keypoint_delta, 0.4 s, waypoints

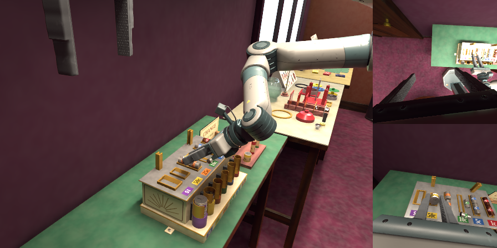R 31 467 745, -64 66 39, 51 0 86, 30. L -124 89 415, 0 100 0, 34 0 94, 128. Base. Camera 673, 2 43 90, 100 -4 0

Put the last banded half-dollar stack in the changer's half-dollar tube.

R495473503565554472555554456 L501500501499501499499500499 B500501500
